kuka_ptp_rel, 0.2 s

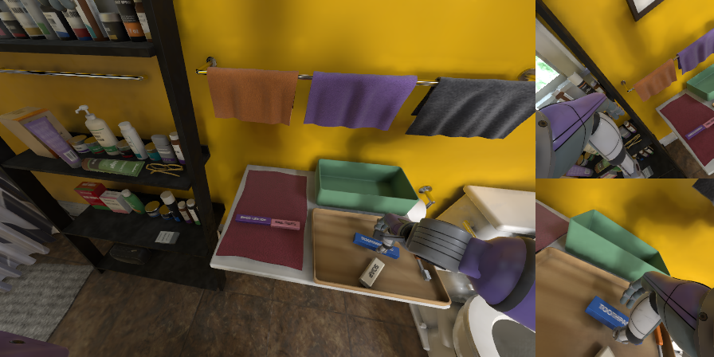R joints 74 67 -76 121 24 -68 82, 466 -269 42, 0 0 -100, 97 -26 0, 41, tips 15 19 124, 24 75 125, 6 75 125, -10 41 66. L joints 34 118 38 105 114 -87 30, 390 321 539, 0 0 -100, -100 0 0, 96, tips 15 12 123, 21 -106 124, 4 -106 125, -13 -107 122. Torso joints 410. Base. Head 9 45. Camera 174 13 534, 70 11 -70, 16 -99 0

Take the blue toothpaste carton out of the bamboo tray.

R: PTP_REL {A1 -0.77, A2 -0.57, A3 -0.19, A4 -0.97, A5 -0.98, A6 0.67, A7 0.35}
